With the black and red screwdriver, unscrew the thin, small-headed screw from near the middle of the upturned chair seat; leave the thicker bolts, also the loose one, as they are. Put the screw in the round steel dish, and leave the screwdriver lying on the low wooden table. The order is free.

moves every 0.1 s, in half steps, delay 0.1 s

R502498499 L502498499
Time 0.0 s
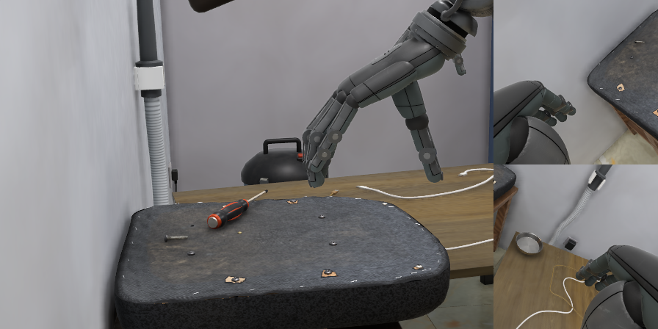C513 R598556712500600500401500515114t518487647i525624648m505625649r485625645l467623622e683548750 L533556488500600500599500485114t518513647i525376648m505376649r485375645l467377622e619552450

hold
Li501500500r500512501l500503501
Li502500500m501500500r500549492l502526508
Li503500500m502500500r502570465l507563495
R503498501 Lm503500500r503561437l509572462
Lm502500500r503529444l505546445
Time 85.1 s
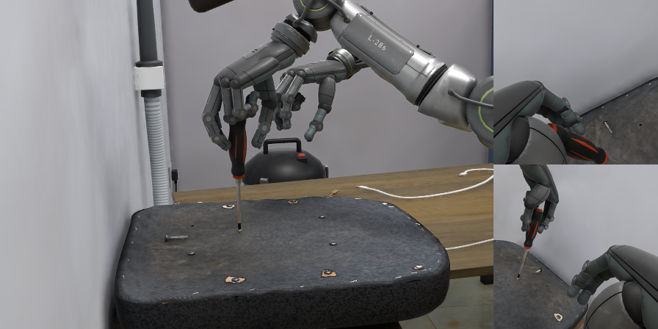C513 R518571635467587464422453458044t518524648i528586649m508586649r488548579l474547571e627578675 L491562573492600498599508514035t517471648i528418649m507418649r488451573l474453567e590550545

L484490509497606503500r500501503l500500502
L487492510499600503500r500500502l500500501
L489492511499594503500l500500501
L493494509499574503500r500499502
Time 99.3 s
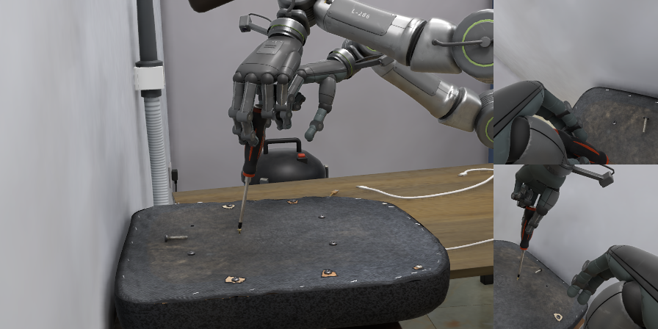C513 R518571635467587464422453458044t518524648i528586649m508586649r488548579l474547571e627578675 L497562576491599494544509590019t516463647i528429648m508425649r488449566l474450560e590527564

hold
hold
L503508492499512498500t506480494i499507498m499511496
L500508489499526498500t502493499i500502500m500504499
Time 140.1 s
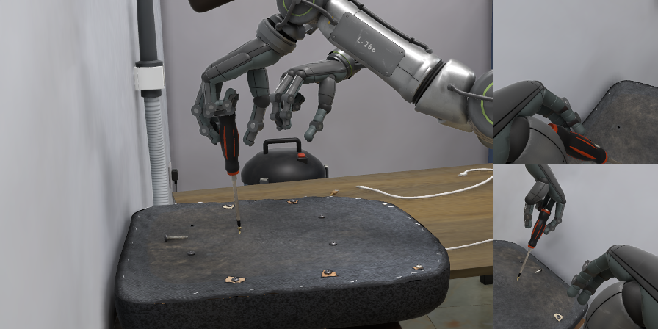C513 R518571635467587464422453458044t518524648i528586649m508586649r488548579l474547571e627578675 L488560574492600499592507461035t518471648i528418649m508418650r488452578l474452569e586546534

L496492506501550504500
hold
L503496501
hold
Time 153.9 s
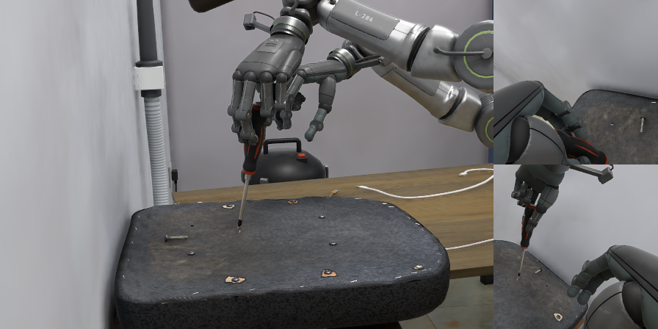C513 R518571635467587464422453458044t518524648i528586649m508586649r488548579l474547571e627578675 L497561576491599495548509587019t517463647i528428648m507424648r488449567l474451561e590533562

Lt505476492r500499499
L507508497
hold
hold
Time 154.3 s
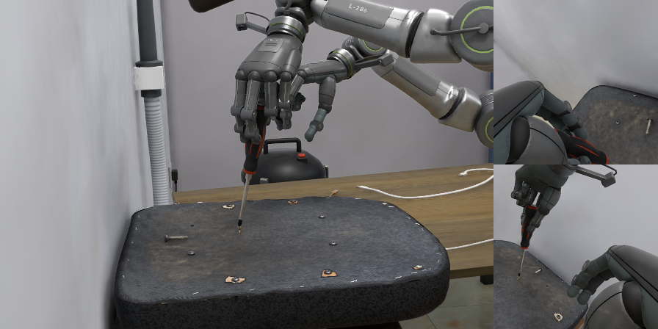C513 R518571635467587464422453458044t518524648i528586649m508586649r488548579l474547571e627578675 L498561576491599494540509591019t517463647i528428648m507424648r488449567l474451561e590524565

L504506494499514498500t503483495i499506498m500509497
L501506491499528498500t501495499i500502500m500503499
L498506486499538496500t500501500i500499500m500499500
L496506484499542496500
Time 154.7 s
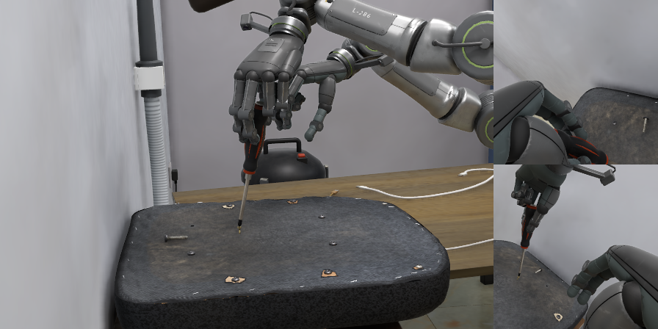C513 R518571635467587464422453458044t518524648i528586649m508586649r488548579l474547571e627578675 L497561576491599495549509587020t518464647i529427649m507424649r488449567l474451561e590529563

L497506486499542498500t500501500m500499500
L497504486499544498500t500501500i500499500
L489500489499562498500t499503500i500497500m500497500
L480498489497586497500t499504500i500496500m500496500
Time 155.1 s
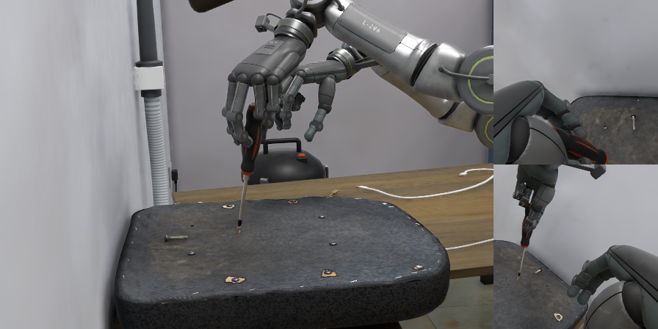C513 R518571635468587464422453458044t518524648i528586649m508586649r488548579l474547571e627578675 L496561574491600496569509572024t518465647i529425649m507422649r488449566l474451561e591541557

L475494491495606498500m500497500
L474490493493616499500t500502500i500498500m500499500r500501502l500501502
L476488499494616500500i500498500
L480488504496614500500
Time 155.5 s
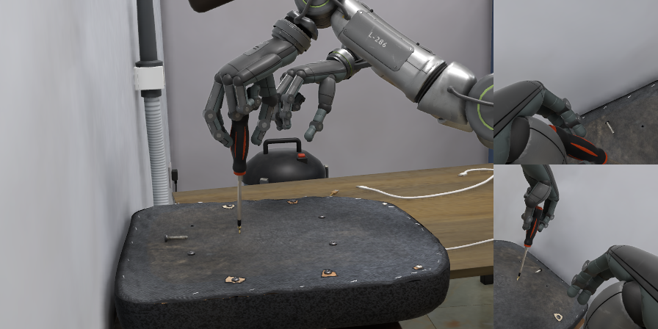C513 R518571635468587464422453458044t518524648i528586649m508586649r488548579l474547571e627578675 L492561573492600498598508517031t517469647i529421649m507419649r488449567l474451561e590549546

L483490507496608501500i500498500r500504504l501503504
L487490510497602503500r500504504
L489492511500596504500m500499500r500501507l501501506
L493494509501580504500t501501500
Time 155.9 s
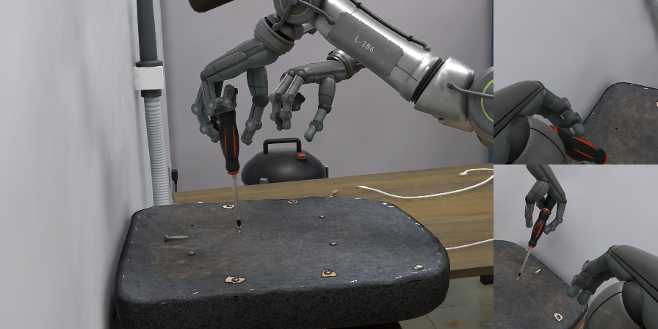C513 R518571635467587464422453458044t518524648i528586649m508586649r488548579l474547571e627578675 L488560575491600499589507454032t517469647i529419649m507419649r488453572l474454566e586546534

L496494506501550504500r500499504l500499503
Lr500500503l500500502
hold
hold
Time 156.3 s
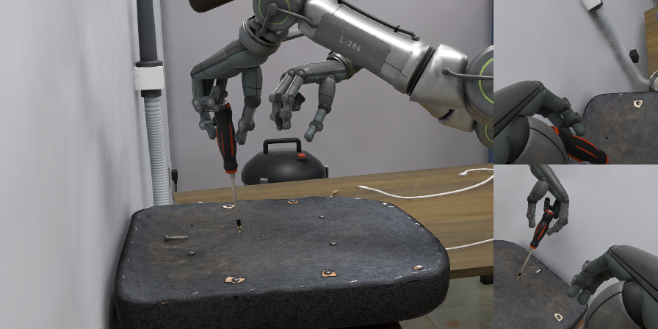C513 R518571635467587464422453458044t518524648i528586649m508586649r488548579l474547571e627578675 L487560576490599502572509431034t518470647i529419649m507418649r488452577l474454570e584538530

hold
Lt500499501i500501501m501502501r500500501l501500501
Lt500495501i500504501m501506501
Lt500492500i500508500m500509500
Lt500495500i500506500m500506500
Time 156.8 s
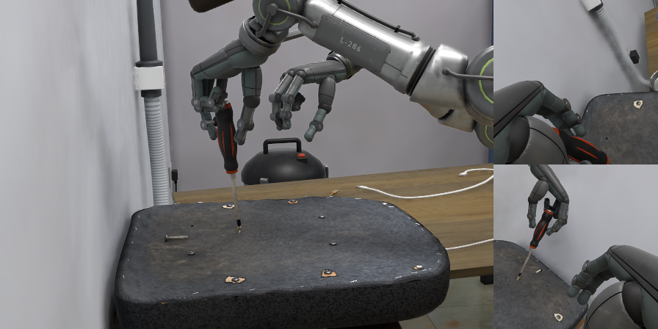C513 R518571635468587464422453458044t518524648i528586649m508586649r488548579l474547571e627578675 L487560576490599502572509431029t518468648i529421650m508421650r488452579l475454571e584539530

Lt500500499i500506500m500501499
Lt500492498i499503499m500505498r500500499l500500499
Lt501481495i498506498m499510496r500500497l500500497
Lt502476493i498508497m499512496r500500496l501500497
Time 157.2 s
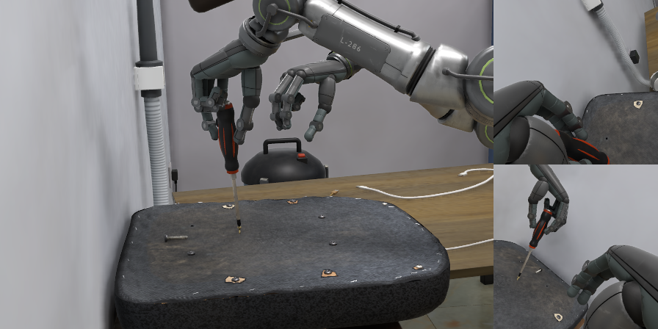C513 R518571635468587464422453458044t518524648i528586649m508586649r488548579l474547571e627578675 L487560576490599502572509431024t518467648i528427649m508424649r488452578l475454571e584539530

Lt502480494i499507497m499510496l501499497
L504500500i499508497m500511496r500500497l501499497
L506502498499488498500r500500497l501500497
L507504495501462497500r500500497l500500497
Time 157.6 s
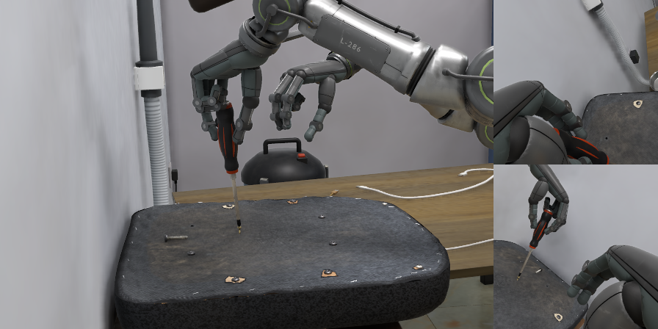C513 R518571635468587464422453458044t518524648i528586649m508586649r488548579l474547571e627578675 L487560576490599502572509431022t518464648i528426649m507424650r489452574l475453567e584539530

L510508492503434497500t501480494i499509497r500500497l500500497
L513508490506416498500t502478493i498510497m499513495r499499497
L517508489506404498500t504475492i498511497m499514494r499499497l500499497
L519508488506398498500t506474492i498511497m499515494r500499497
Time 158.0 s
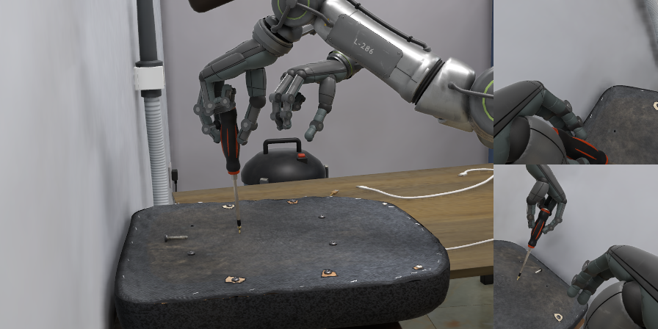C513 R518571635467587464422453458044t518524648i528586649m508586649r488548579l474547571e627578675 L489560574491600501593509463021t515464647i528427648m507424650r488452570l475453563e586545532

L524508490504390499500t507474492r500499498
L528508495504384500500r500498498l500499499
L531508503504380500500
L533508506503382503500
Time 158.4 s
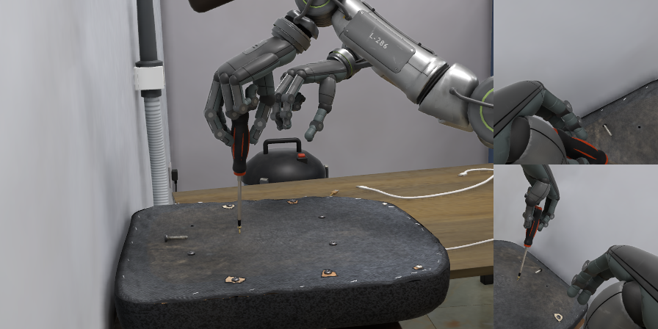C513 R518571635467587464422453458044t518524648i528586649m508586649r488548579l474547571e627578675 L492561572491600500596509528020t514464647i529427649m507424649r488450567l474451561e590550543

L529508508501400502500t508474491r499499499l500499499
L522506511498426501500
L515506509500446500500
L510506509500454500500
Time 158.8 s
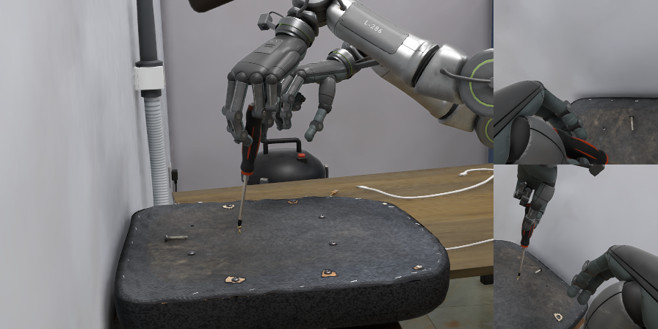C513 R518571635467587464422453458044t518524648i528586649m508586649r488548579l474547571e627578675 L496561574491599497566509574020t515464647i529427649m507424649r488449566l474450560e591542556

L510506509500456500500t509474491i497512496r500499500
L510506509499458498500
L511506506499466498500
hold
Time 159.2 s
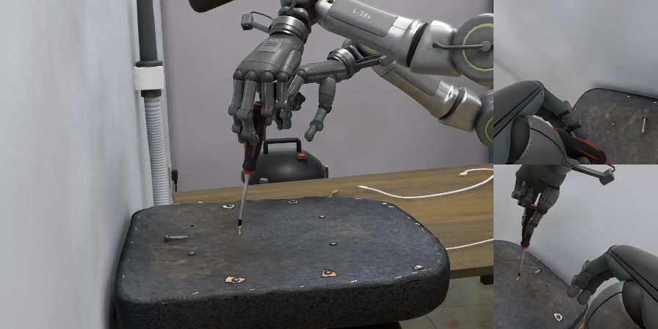C513 R518571635467587464422453458044t518524648i528586649m508586649r488548579l474547571e627578675 L497561576491599495545509589020t516464648i528427649m507425649r488449566l474450560e590530563

hold
hold
hold
L505506496499502498500t508475492m500513495
L503506492499514498500t504488497i499506499m500507498
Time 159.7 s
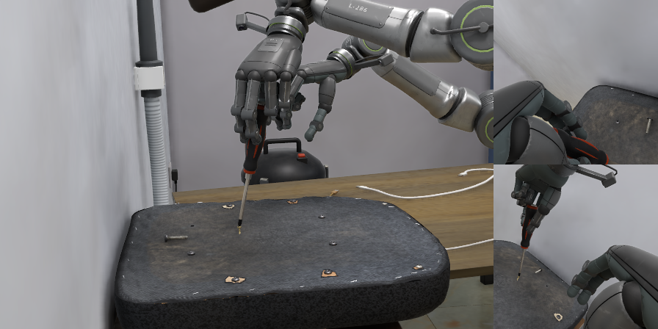C513 R518571635467587464422453458044t518524648i528586649m508586649r488548579l474547571e627578675 L498561576492599494540509591020t516464648i528427649m507425649r488449566l474450560e590524565

L500506489499526498500t499500500i500500501m500501500
L498506486499536498500t500501500i500499500m500499500
L497506486499540498500
L497504486499542498500t501500499i500499499m500499499
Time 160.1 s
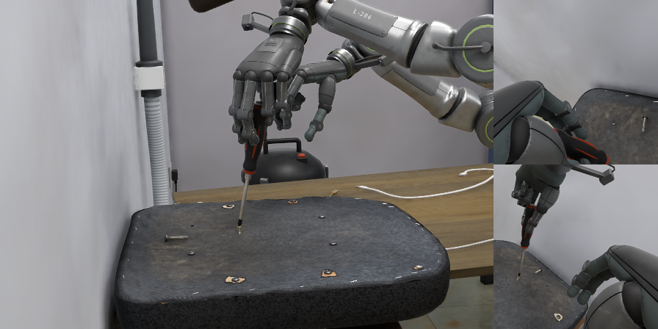C513 R518571635467587464422453458044t518524648i528586649m508586649r488548579l474547571e627578675 L497561575492599495551509585023t516466648i528426650m507424650r488449566l474450560e590532562

L495500487500544500500t500501500i500499500m500498500
L488496487499562498500t500505500i500494500m500494500r500501501l500501501
L482494488497586497500t501505500i500493500r500503504l501502504
L477492490495606498500i500495500m500497500r501504506l501503505
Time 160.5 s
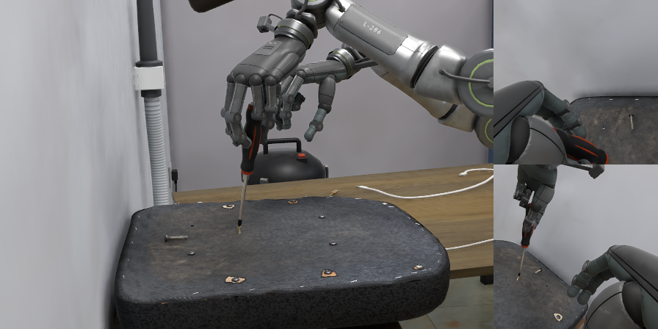C513 R518571635467587464422453458044t518524648i528586649m508586649r488548579l474547571e627578675 L496562574492600497573509568028t516467648i528423649m507421650r488449567l474450560e591543555

L474492493495616498500t501501500r500502507l501502506
L474490500496616500500
L478488505496612501500r500500503
L482490509497608503500r500500502l501500502
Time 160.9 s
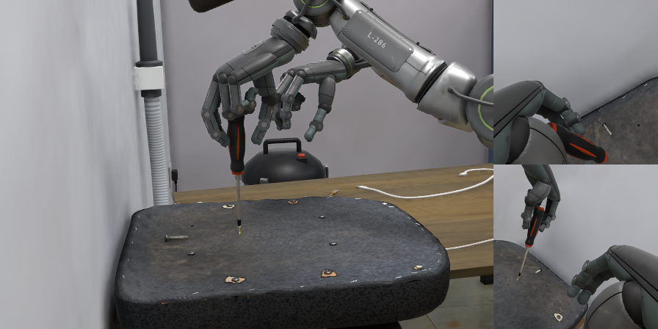C513 R518571635467587464422453458044t518524648i528586649m508586649r488548579l474547571e627578675 L491561573493600498599508509035t517471648i528418649m507418650r488452574l474453567e589549542

L487492510497602503500r500500503
L489492511499596503500l500500502
L493494509499580503500r500500502l500500502
L498494505501550504500r500500502l500500502
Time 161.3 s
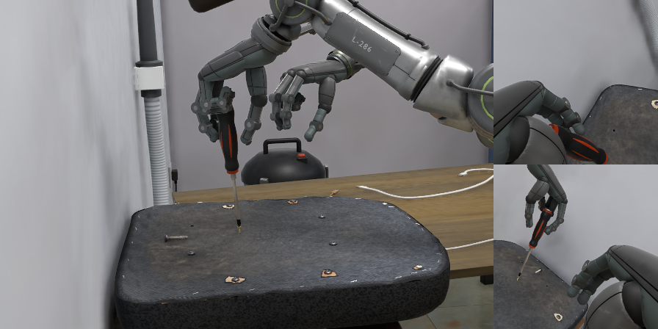C513 R518571635467587464422453458044t518524648i528586649m508586649r488548579l474547571e627578675 L488560575491600500585507448035t517471648i528418649m507418650r488452577l475453569e585543532

L501496502r500500501
L503498501503506501500
hold
hold
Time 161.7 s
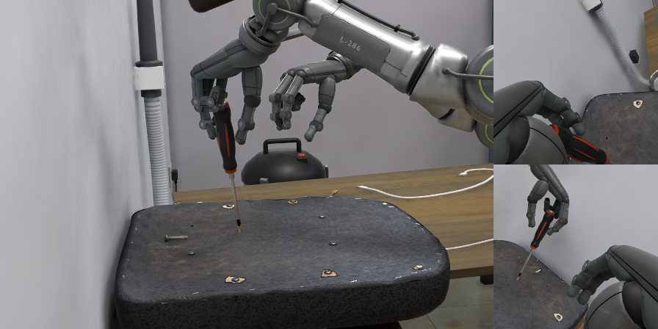C513 R518571635467587464422453458044t518524648i528586649m508586649r488548579l474547571e627578675 L487560576490599502572509431035t517471648i528418649m507418650r488452579l474454571e584538530

Lt501498500i500503500m501504499
Lt501494500i500506500m501507499
Lt500491500i500509500
Lt500491500i500505500m500505500
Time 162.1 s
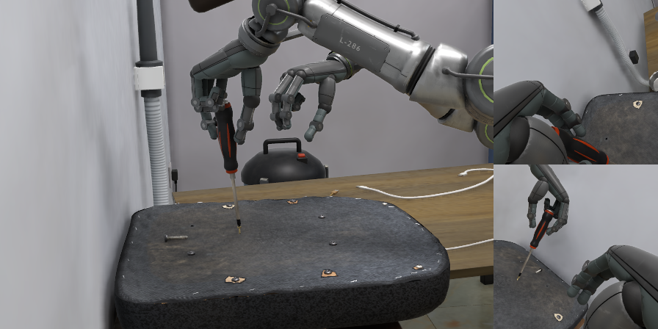C513 R518571635468587464422453458044t518524648i528586649m508586649r488548579l474547571e627578675 L487560576490599503572509431027t518467648i528422649m508423649r488452579l474454571e584538530

Lt500502500i500505500m500499500
Lt501495498i499503499m499504498r500500499
Lt502485495i499508497m499509496r500500497l501499497
Lt502478493i498508497m499510496r500500496
Lt501482495i499506498m500508497
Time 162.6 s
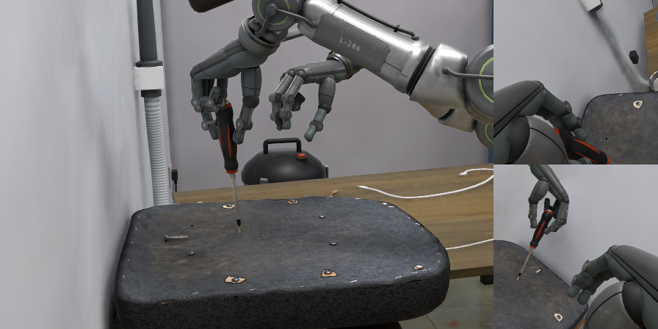C513 R518571635468587464422453458044t518524648i528586649m508586649r488548579l474547571e627578675 L487560576490599503572509431021t518465647i528427649m507424648r488452578l475453570e584538530

L504500500i499506498r500500497l501500497
L506502498500488500500i499507498m500508497r500500497
L509504494501460497500r500500497l500500497
L509508490503434497500t501482495m500509497r500499497l500500497
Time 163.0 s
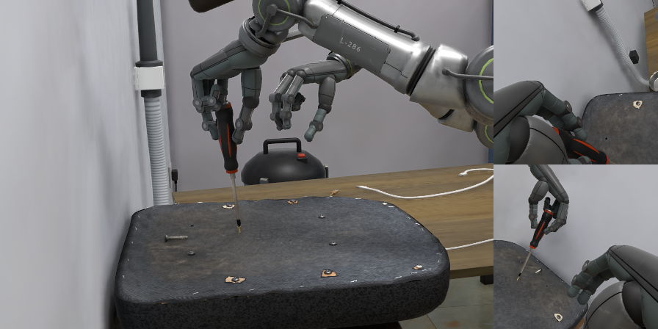C513 R518571635467587464422453458044t518524648i528586649m508586649r488548579l474547571e627578675 L487560576490599502573509432020t518464647i528427649m507424648r488452573l475453566e584539530

L513508488504416499500t502480493i498508497m500510496r500499497
L517508489504404499500t504477493i498509497m499512496r500499497l500499497
L520508490506396498500t505475492r500499497
L524508490506388498500l500499498
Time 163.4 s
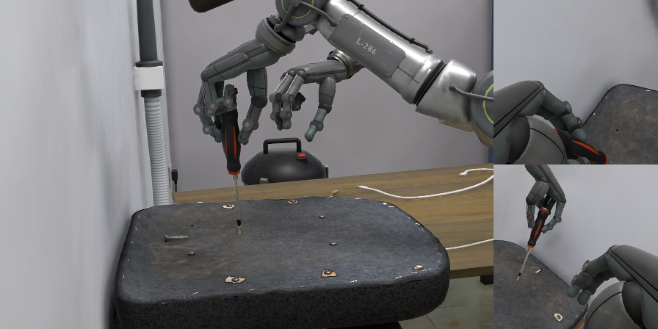C513 R518571635467587464422453458044t518524648i528586649m508586649r488548579l474547571e627578675 L489560574491600501595509470019t516464647i528429648m508425648r489451570l475452563e587548534

L527508493504384500500r499499498l500499499
L532508500503382501500
L533508506503382501500
L527508508501400502500t506476492m500513495r500498498l500499499
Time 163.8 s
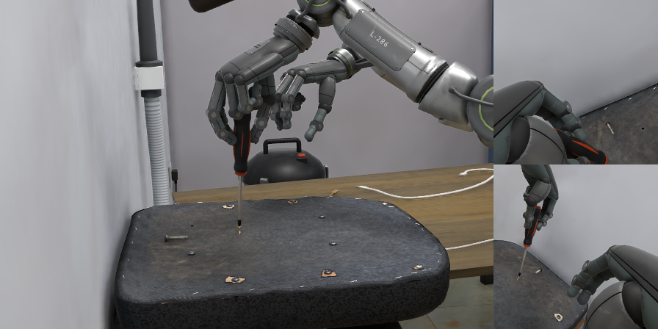C513 R518571635467587464422453458044t518524648i528586649m508586649r488548579l474547571e627578675 L493561573491600500593508536019t516463647i528429648m507424648r488450568l474451561e590549547

L521506509498424501500
L515506509497446499500
L512506508499454498500
L512506508499458498500
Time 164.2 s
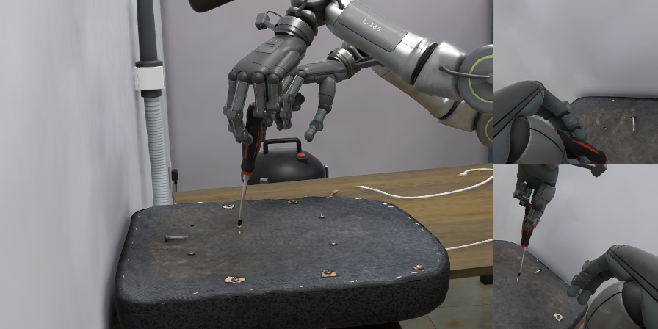C513 R518571635467587464422453458044t518524648i528586649m508586649r488548579l474547571e627578675 L496561574490599497563509577019t516463647i528429648m507425648r488449567l474450560e590540558

L512506508499458498500
L510506504499466498500
L509506501
hold
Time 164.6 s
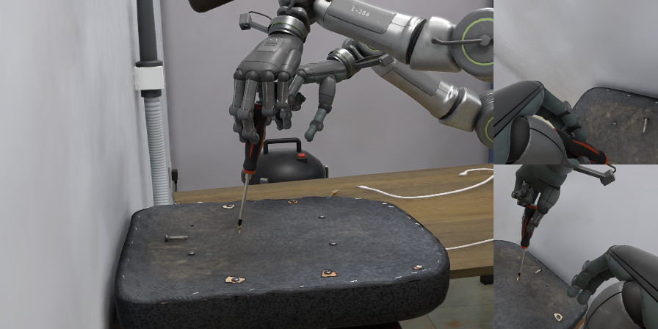C513 R518571635467587464422453458044t518524648i528586649m508586649r488548579l474547571e627578675 L497561576491599494543509590019t516463647i528429648m507424648r488448567l474450560e590527564

hold
hold
L507506495499502498500t506477492m499512495
L504506494499512498500t503489497i499504499m500506498
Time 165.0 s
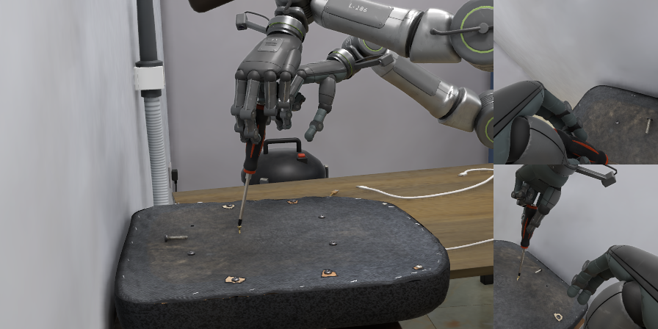C513 R518571635467587464422453458044t518524648i528586649m508586649r488548579l474547571e627578675 L498561576491599494540509591019t516463647i528429648m507425648r488448567l474450560e590524565

L501506491499526498500t499500500i499500500m500501500
L499506487499536498500t500501500i500499500m500499500
L498506486499540498500
L497506486499542496500t500501500i500499500m500499500
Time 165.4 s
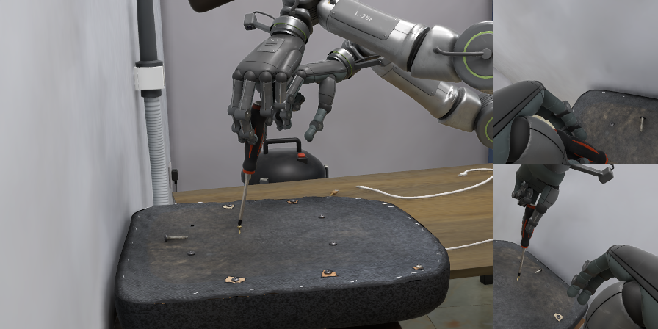C513 R518571635467587464422453458044t518524648i528586649m508586649r488548579l474547571e627578675 L497561575491599495554509584022t516465648i528427649m507423649r488449566l474450560e590533562

L495502487499544496500i500499500m500499500
L488500487497562497500t499505500i500495500m500495500r500501502l500501501
L482498488497586497500t500505500i500493500m500494500r500503504l501502504
L477494490495606498500i500493500m500496500r500503508l501503507
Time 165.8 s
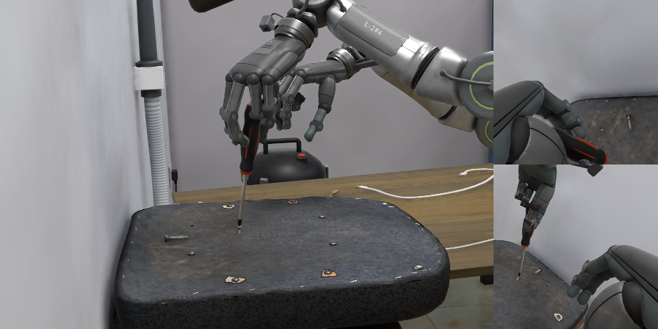C513 R518571635467587464422453458044t518524648i528586649m508586649r488548579l474547571e627578675 L495561574492600497577509563029t516468648i528423649m507420649r488449567l474450561e591543556

L474490493495616498500t501501500i500497500m500500501r500501505l501501504
L474488500494618500500m500501500r500500503l500501502
L478488505496614501500m500501500r500500502l500500502
L481490507496608501500
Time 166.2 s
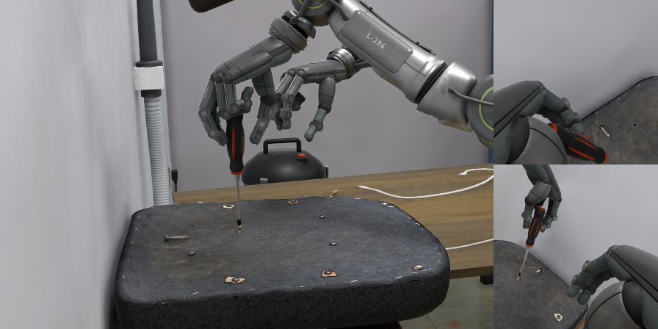C513 R518571635467587464422453458044t518524648i528586649m508586649r488548579l474547571e627578675 L490561573492600498600508500034t517470648i528418649m507418649r488451573l474453566e589549542

L487490510497600503500r500500502
L489492511500596504500r500500503l501500502
L493494509501580504500
L498494505501552504500l500500502
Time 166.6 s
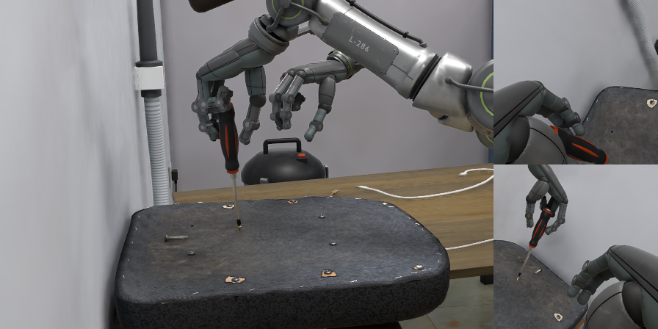C513 R518571635467587464422453458044t518524648i528586649m508586649r488548579l474547571e627578675 L488560575491600500582508443034t517470648i528418649m507418649r488452576l474453569e585543532

Lr500501502l500500502
hold
hold
hold
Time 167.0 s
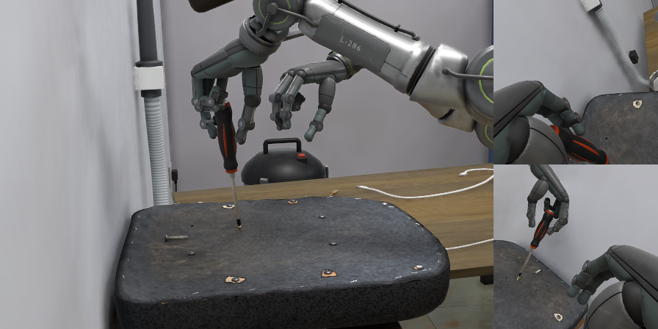C513 R518571635467587464422453458044t518524648i528586649m508586649r488548579l474547571e627578675 L487560576490599502571509431034t517470648i528418649m507418649r488453579l474453571e584538530

Lt501498500i500501500m500502500
Lt501495500i500505500m500506500
Lt501492500i500508500m500509500
Lm500503500
Lt500496499i500501500m500501499r500499499l501500499
Lt501488496i499502498m500505497r500500497l501500497
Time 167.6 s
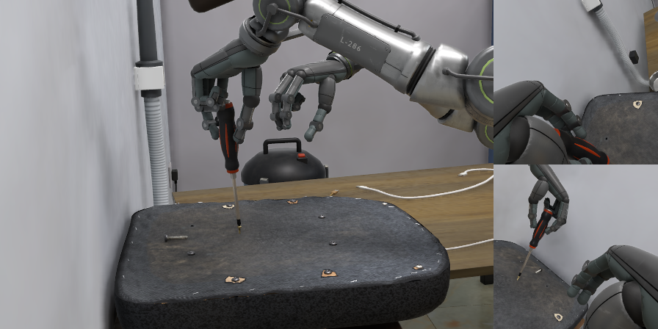C513 R518571635468587464422453458044t518524648i528586649m508586649r488548579l474547571e627578675 L487559576490599502572509431023t518465648i528425649m507424649r488453579l474453571e584539530

Lt501483495i499505498m500508497r500500496
Lt501485496m500508497l501500497
Li499507498m500510497r500500496l501500497
L503500501500498500500t500486496i499508498
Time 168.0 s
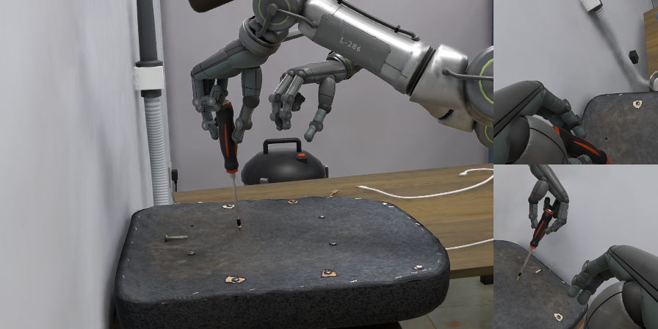C513 R518571635468587464422453458044t518524648i528586649m508586649r488548579l474547571e627578675 L487560576490599502572509431021t519462647i528424648m508423649r488453575l475453568e584539530

L504504499499488498500m499511496r500500497l500500497
L507506495501460497500r500499497l500500497
L509508490503434497500t501483495r500499497
L513510488506416498500t502481494i499508498m500512496r500499497l500499497
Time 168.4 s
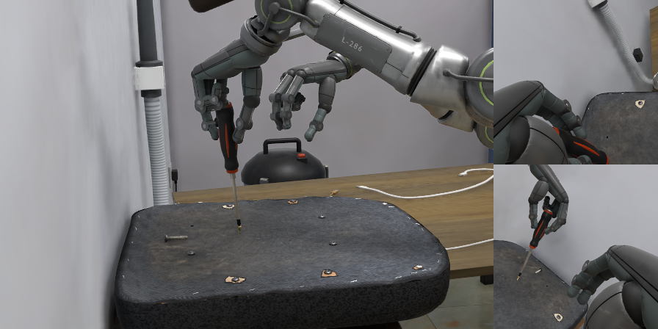C513 R518571635467587464422453458044t518524648i528586649m508586649r488548579l474547571e627578675 L487560575490600502577508437020t518463647i528426648m507424649r489453572l475453564e584540530

L516510487506404498500t503478493i499508498m500513495r499499497
L522510489506398498500t503477492i498509497m500514494
L525510492504390499500r499499498l500499499
L528510495504384500500t504477492r500498499
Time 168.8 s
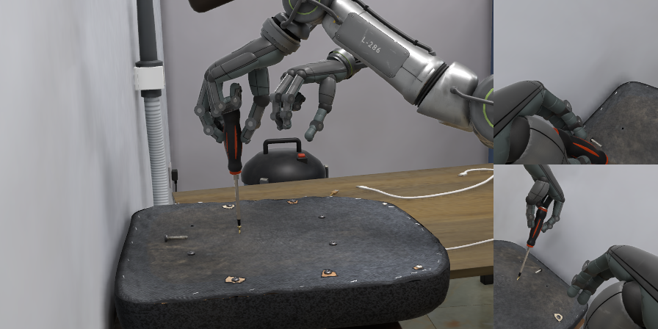C513 R518571635467587464422453458044t518524648i528586649m508586649r488548579l474547571e627578675 L490560573491600501598509485020t517463647i528427648m508424649r488451568l475452562e588549536

L531510503504380500500
L533510506505382502500
L528508510503400501500
L521508509498424501500
